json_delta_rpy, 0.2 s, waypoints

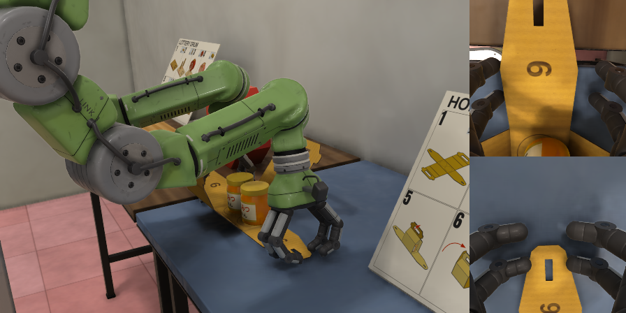R 376 -195 5, -3 -21 -98, -99 10 0, 32, tips 18 -24 131, 18 24 131, -18 25 131, -18 -24 131. L 418 159 21, 2 27 -96, 99 -10 0, 90, tips 18 53 147, 18 -53 147, -18 -53 147, -18 53 147. Base. Camera -110 -845 439, 47 83 -29, 86 -51 -8

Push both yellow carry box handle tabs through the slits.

{"right": {"position": {"x": 0.0, "y": 0.0, "z": 4.0}, "rotation": {"roll": -0.1, "pitch": -0.2, "yaw": -0.5}, "grip": 0.52, "thumb": {"thumb_x": 0.0, "thumb_y": -17.2, "thumb_z": 12.6}, "index": {"index_x": 0.0, "index_y": 16.7, "index_z": 12.2}, "middle": {"middle_x": 0.0, "middle_y": 14.7, "middle_z": 11.5}, "ring": {"ring_x": 0.0, "ring_y": -15.3, "ring_z": 11.3}}, "left": {"position": {"x": -5.1, "y": -8.6, "z": 40.0}, "rotation": {"roll": -5.1, "pitch": 0.3, "yaw": -0.1}, "grip": 0.54, "thumb": {"thumb_x": 0.0, "thumb_y": -10.8, "thumb_z": -3.5}, "index": {"index_x": 0.0, "index_y": 9.6, "index_z": -3.0}, "middle": {"middle_x": 0.0, "middle_y": 9.6, "middle_z": -2.5}, "ring": {"ring_x": 0.0, "ring_y": -8.5, "ring_z": -2.5}}, "base": {"forward": 0.5, "left": 0.5, "turn_left": 0.0}}
